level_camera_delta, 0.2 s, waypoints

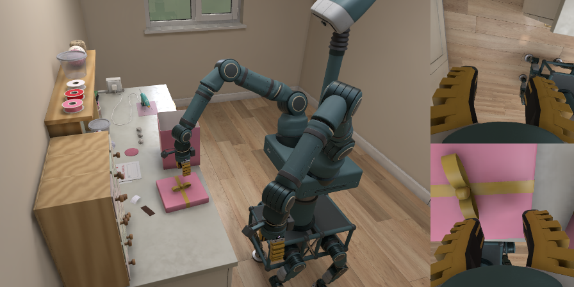R -132 942 1195, 0 100 0, -46 0 89, 44. L 176 781 632, 0 100 0, -28 0 96, 52. Camera 1038, 1 55 83, 100 -2 0

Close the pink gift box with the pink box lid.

R500500490500500500498 L499500499500500500499
